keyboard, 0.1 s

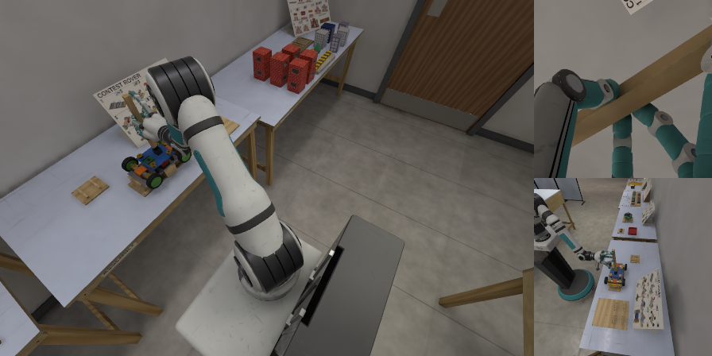R -499 580 705, -83 2 56, -56 -1 -83, 17, tips 0 -18 146, 100 -33 140, 10 12 146, -10 12 147, -90 -29 145. Base. Camera 1735, 0 81 59, 100 0 0

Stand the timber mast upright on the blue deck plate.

> x15
